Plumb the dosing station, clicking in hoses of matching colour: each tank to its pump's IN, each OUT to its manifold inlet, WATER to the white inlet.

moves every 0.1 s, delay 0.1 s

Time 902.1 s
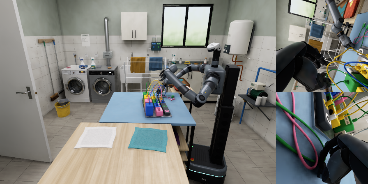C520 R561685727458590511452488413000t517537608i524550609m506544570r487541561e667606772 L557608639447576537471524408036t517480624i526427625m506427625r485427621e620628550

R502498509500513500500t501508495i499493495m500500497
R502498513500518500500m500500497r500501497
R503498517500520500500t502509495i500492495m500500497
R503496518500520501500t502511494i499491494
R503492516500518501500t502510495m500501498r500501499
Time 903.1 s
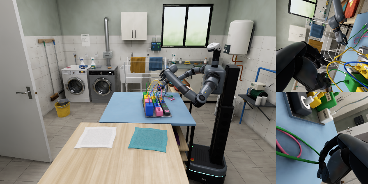C520 R565675739467590529418488444000t517537608i524550609m506545563r486543556e681618774 L557608638447576537471524408036t517480624i526427625m506427625r485427621e620628550

R509464497500496500500t502510495i500492495
R510465497500496500500t502509495
R509465497500497500500t502510495
R508467497500497499500t502509495
R507474497500497499500
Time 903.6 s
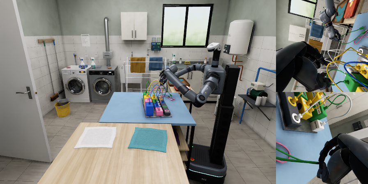C520 R569656737465590527422488439000t517537608i524550609m506545563r486543556e686604778 L557608638447576537471524408036t517480624i526427625m506427625r485427621e620628550

R505482498
R503491499
hold
hold
R499500500
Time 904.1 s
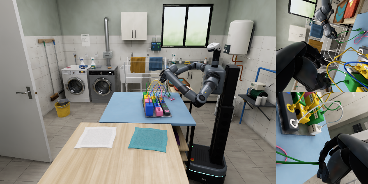C520 R572647736465590526423488437000t517537608i524550609m506545563r486543556e688598778 L557608638447576537471524408036t517480624i526427625m506427625r485427621e620628550

hold
R501498499500499500500
R502496499
R503492498500498500500e503491501
R504488496500496500500e503489500
